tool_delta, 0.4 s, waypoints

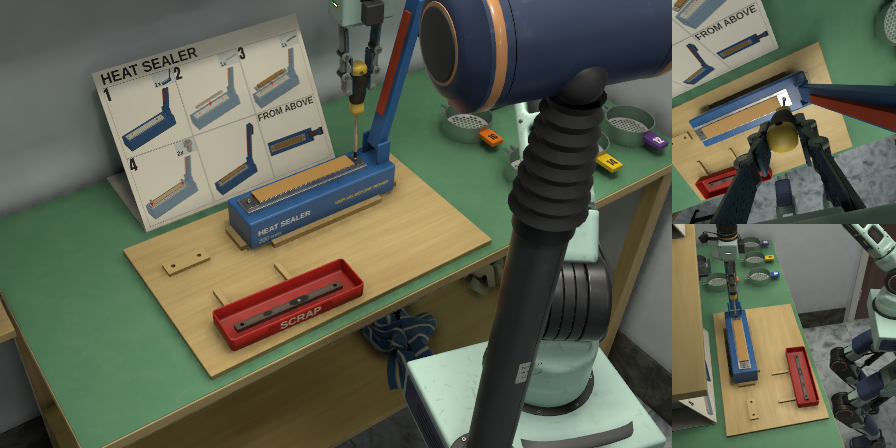R 54 787 1266, 0 100 0, 90 0 44, 31. Camera 1806, 1 66 75, 100 -2 0

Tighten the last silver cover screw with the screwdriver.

R503499504500500611469
